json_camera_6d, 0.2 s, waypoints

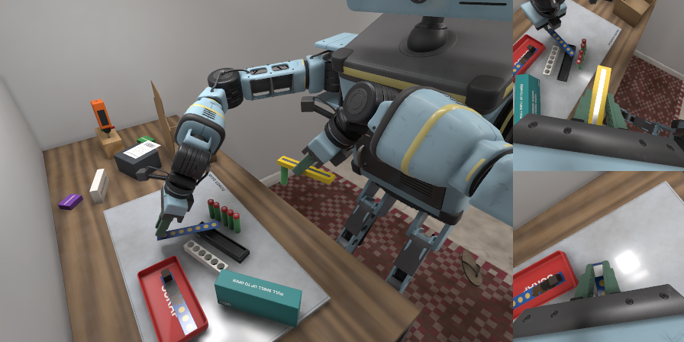R -244 146 701, -46 81 38, -29 -53 79, 16. L 104 -10 622, -44 48 76, 62 -46 64, 24. Base. Camera 591, -3 -82 -57
{"right": {"position": [-0.244, 0.146, 0.701], "rotation": [-0.841, -0.253, -0.478, -0.291, -0.533, 0.794], "gripper": 0.016}, "left": {"position": [0.104, -0.010, 0.622], "rotation": [-0.656, -0.749, 0.095, 0.616, -0.459, 0.640], "gripper": 0.024}, "base": [0.000, 0.000, 0.000]}

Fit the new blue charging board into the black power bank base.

{"right": {"position": [-0.152, 0.125, 0.733], "rotation": [-0.750, -0.654, 0.101, 0.523, -0.492, 0.696], "gripper": 0.007}, "left": {"position": [0.104, -0.011, 0.622], "rotation": [-0.656, -0.749, 0.094, 0.617, -0.460, 0.639], "gripper": 0.015}, "base": [0.000, 0.000, 0.000]}
